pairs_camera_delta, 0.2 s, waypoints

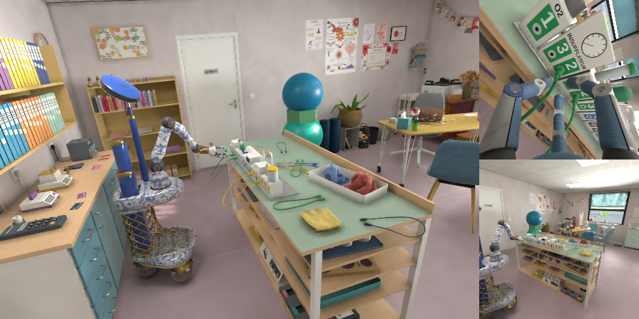R -126 -51 2197, 92 15 36, 39 -20 -90, 28, tips 0 -22 147, 19 11 146, -19 11 147. Base. Camera 1660, -8 -93 -36

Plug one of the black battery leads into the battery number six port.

position x=-4 y=-1 z=-1 rotation rx=+0.2 ry=-0.2 rz=-0.2 grip=+1 thumb thumb_x=+0 thumb_y=+0 thumb_z=+0 index index_x=+1 index_y=+0 index_z=+0 middle middle_x=+0 middle_y=+1 middle_z=+0 | base forward=+0 left=+0 turn_left=+0.0
